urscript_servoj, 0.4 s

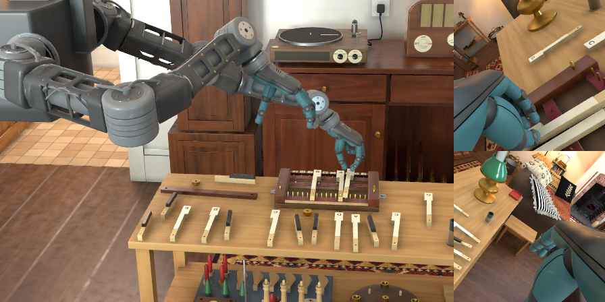R joints 82 31 -75 101 -129 87 -113, 587 -61 406, 0 0 -100, 100 0 0, 96, tips 15 -12 123, 21 106 124, 4 106 125, -13 107 122. L joints 55 19 -16 15 40 -36 -24, 724 428 78, 0 1 -100, -100 -1 0, 7, tips 15 -36 124, 24 -58 125, 6 -58 126, -10 -40 66. Torso joints 454. Base. Camera 768 -1673 1019, -18 90 -39, 98 18 -4
servoj([1.4295, 0.5331, -1.3157, 1.7695, -2.2552, 1.5245, -1.9780]) # right
rq_move(0) # right
set_thumb([0.015, -0.012, 0.123]) # right
set_index([0.021, 0.106, 0.124]) # right
set_middle([0.004, 0.106, 0.125]) # right
set_ring([-0.013, 0.107, 0.122]) # right
servoj([0.9675, 0.3274, -0.2757, 0.2580, 0.6920, -0.6198, -0.4166]) # left
rq_move(236) # left
set_thumb([0.015, -0.036, 0.124]) # left
set_index([0.024, -0.058, 0.125]) # left
set_middle([0.006, -0.058, 0.126]) # left
set_ring([-0.010, -0.040, 0.066]) # left
set_torso([0.454])
set_base([0.000, 0.000, 0.0000])

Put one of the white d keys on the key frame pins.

servoj([0.9686, 0.3272, -0.2762, 0.2560, 0.6912, -0.6188, -0.4164]) # left
rq_move(234) # left
set_thumb([0.015, -0.035, 0.124]) # left
set_index([0.023, -0.058, 0.125]) # left
set_middle([0.006, -0.058, 0.125]) # left
set_ring([-0.010, -0.040, 0.067]) # left
